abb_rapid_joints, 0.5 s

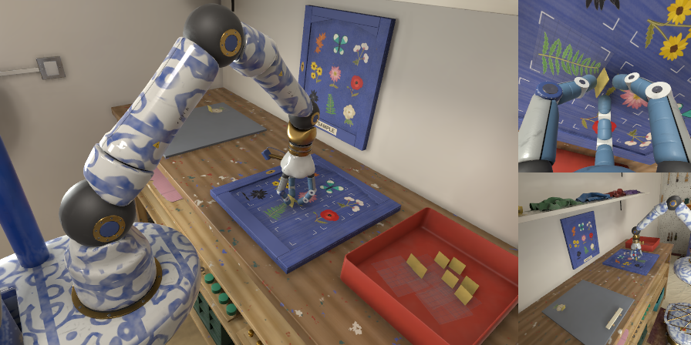R joints -2 37 5 98 -3 46 8, 546 51 39, 0 2 -100, 100 -1 0, 24, tips 0 -20 147, 17 10 146, -17 10 147. Torso joints 494. Base. Camera 10 -493 593, 51 68 -53, 81 -59 3
MoveAbsJ [-2.1,36.7,4.6,97.5,-2.6,45.7,8.2], vmax, fine, tool0;
g_MoveTo 23.7;
Set_thumb [0.0,-19.8,146.6];
Set_index [17.5,9.9,146.2];
Set_middle [-17.1,9.8,146.6];
Set_torso [493.9];
Set_base [0.0,0.0,0.0];

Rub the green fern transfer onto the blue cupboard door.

MoveAbsJ [-2.1,36.6,4.7,98.6,-2.7,44.6,7.8], vmax, fine, tool0;
g_MoveTo 18.5;
Set_thumb [0.0,-15.8,146.6];
Set_index [14.5,8.4,146.2];
Set_middle [-14.1,8.3,146.6];
